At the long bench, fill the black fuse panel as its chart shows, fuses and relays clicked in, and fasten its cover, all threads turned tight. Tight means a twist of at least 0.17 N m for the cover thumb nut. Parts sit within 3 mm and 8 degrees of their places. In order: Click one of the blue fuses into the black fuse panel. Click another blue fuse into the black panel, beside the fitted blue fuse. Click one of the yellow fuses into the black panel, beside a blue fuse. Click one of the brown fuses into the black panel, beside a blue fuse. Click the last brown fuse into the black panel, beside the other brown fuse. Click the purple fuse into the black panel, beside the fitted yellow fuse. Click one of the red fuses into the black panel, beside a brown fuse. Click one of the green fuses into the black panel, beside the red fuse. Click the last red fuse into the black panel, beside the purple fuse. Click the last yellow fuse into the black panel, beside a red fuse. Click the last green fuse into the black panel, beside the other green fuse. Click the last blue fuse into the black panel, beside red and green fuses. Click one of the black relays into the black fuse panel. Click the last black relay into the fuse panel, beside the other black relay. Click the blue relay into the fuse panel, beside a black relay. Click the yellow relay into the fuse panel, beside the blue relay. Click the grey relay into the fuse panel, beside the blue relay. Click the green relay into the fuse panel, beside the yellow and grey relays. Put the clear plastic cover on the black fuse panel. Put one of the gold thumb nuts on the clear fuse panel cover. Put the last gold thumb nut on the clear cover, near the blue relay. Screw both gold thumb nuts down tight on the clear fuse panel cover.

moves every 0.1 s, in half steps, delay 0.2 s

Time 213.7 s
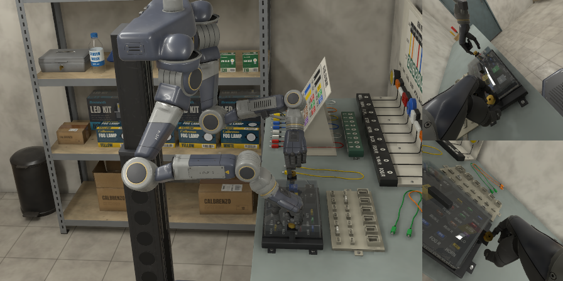C525 R544740602500600500600500499017t515525624i515571626m506543574r490540566l478539560e441696608 L554741686500600500514500599019t515475624i514426626m506457574r490460566l478461559e492710730

R545500516i500501500 L515500457500482502500i500499500
R517502527 L529500483500482502500
R501498534i500501501 L534498501500482500500
R497496542 L536498507498482496500t495497500
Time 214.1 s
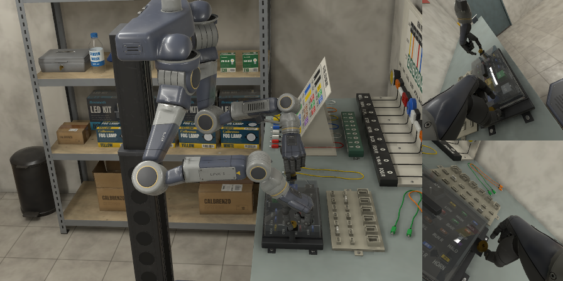C525 R552740602499600500600501498016t514524624i515568625m506543574r490540566l478539560e449697605 L554741678499600501500499600016t517476625i516434625m506457574r490460566l478461559e489710732

R500498546t507503500 L540500509498482496500t490496499
R500498544t510506500 L543500514498482498500t489493499
R477500527t508509500 L525500535498482500500t488488498
R448500506t502503500 L498500554500482500500
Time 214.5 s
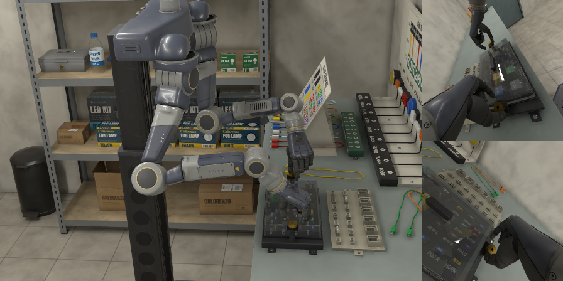C525 R551740610500600500600500499021t513521625i515569626m506543574r490540566l478539560e449699608 L560741679500600500486500599023t519482625i516432625m506457574r490460566l478461559e491709729

R454498488t499500500 L471496541500482498500t500499500
R475496477t498499500 L458496511500482498500t503502500
R493498468t498499500 L462498493500482500500
R499500460e501488480 L462502487500484502500
